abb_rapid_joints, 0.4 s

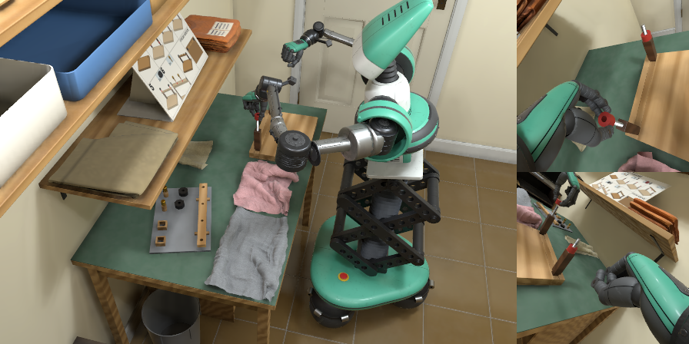R joints -5 65 27 91 128 -69 -70, 477 -417 163, 31 41 -86, 53 68 51, 0, tips 35 65 102, 20 42 64, 5 40 64, -10 38 59, -22 37 55. L joints 106 41 -89 111 78 -60 30, 502 6 199, 0 0 -100, -71 71 0, 19, tips 14 -29 125, 24 -62 126, 6 -63 125, -10 -42 58, -22 -41 53. Torso joints 197. Base. Camera 133 1469 1286, 18 -72 -67, -97 -25 0
T_ROB_R: MoveAbsJ [-5.2,65.4,26.6,90.7,128.1,-68.9,-69.9], vmax, fine, tool0;
T_ROB_R: g_MoveTo 0.0;
T_ROB_R: Set_thumb [35.0,65.3,102.0];
T_ROB_R: Set_index [20.3,42.2,63.8];
T_ROB_R: Set_middle [5.3,40.3,64.0];
T_ROB_R: Set_ring [-9.7,37.9,59.2];
T_ROB_R: Set_little [-21.6,37.3,54.9];
T_ROB_L: MoveAbsJ [106.1,40.8,-89.0,111.3,78.0,-59.8,30.0], vmax, fine, tool0;
T_ROB_L: g_MoveTo 19.1;
T_ROB_L: Set_thumb [14.3,-28.8,124.9];
T_ROB_L: Set_index [24.3,-62.4,125.6];
T_ROB_L: Set_middle [6.0,-63.3,124.8];
T_ROB_L: Set_ring [-10.1,-41.9,57.7];
T_ROB_L: Set_little [-22.0,-41.3,52.5];
Set_torso [197.1];
Set_base [0.0,0.0,0.0];

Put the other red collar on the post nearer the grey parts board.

T_ROB_R: Set_thumb [34.8,65.5,102.8];
T_ROB_R: Set_index [20.3,42.2,63.7];
T_ROB_R: Set_middle [5.3,40.3,63.8];
T_ROB_R: Set_ring [-9.5,37.3,59.3];
T_ROB_R: Set_little [-21.2,37.1,55.1];
T_ROB_L: MoveAbsJ [104.9,40.8,-88.4,109.3,81.1,-59.3,27.4], vmax, fine, tool0;
T_ROB_L: g_MoveTo 3.8;
T_ROB_L: Set_thumb [16.3,-35.8,122.9];
T_ROB_L: Set_index [23.6,-58.4,124.6];
T_ROB_L: Set_middle [6.0,-60.9,123.8];
T_ROB_L: Set_ring [-10.2,-41.9,58.1];
T_ROB_L: Set_little [-21.5,-41.3,52.3];
Set_base [-0.1,0.0,0.0];
